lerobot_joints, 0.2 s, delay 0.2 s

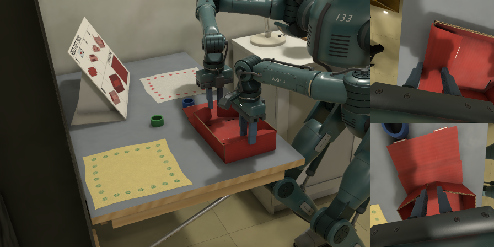R joints 99 42 -106 110 -87 79 -17, 425 -162 845, 1 -1 -100, -100 10 -1, 22. L joints 87 26 -91 98 87 -87 67, 447 63 842, 1 -1 -100, -9 -100 1, 40. Torso joints 300. Base. Camera 1049 950 1488, -36 -79 -49, -89 45 -7
{"right_j1.pos": 99.5, "right_j2.pos": 42.1, "right_j3.pos": -106.0, "right_j4.pos": 110.3, "right_j5.pos": -87.3, "right_j6.pos": 79.1, "right_j7.pos": -17.3, "right_grip.pos": 20, "left_j1.pos": 87.1, "left_j2.pos": 25.8, "left_j3.pos": -91.0, "left_j4.pos": 98.1, "left_j5.pos": 87.0, "left_j6.pos": -87.3, "left_j7.pos": 67.1, "left_grip.pos": 37, "t1.pos": 300.1, "forward.pos": 0.0, "left.pos": 0.0, "turn_left.pos": 0.0}

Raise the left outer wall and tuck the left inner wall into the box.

{"right_j1.pos": 98.5, "right_j2.pos": 41.9, "right_j3.pos": -106.3, "right_j4.pos": 109.9, "right_j5.pos": -87.5, "right_j6.pos": 78.1, "right_j7.pos": -17.6, "right_grip.pos": 23, "left_j1.pos": 85.6, "left_j2.pos": 25.8, "left_j3.pos": -91.8, "left_j4.pos": 97.4, "left_j5.pos": 86.1, "left_j6.pos": -86.1, "left_j7.pos": 66.3, "left_grip.pos": 28, "t1.pos": 299.0, "forward.pos": 0.0, "left.pos": 0.0, "turn_left.pos": 0.0}
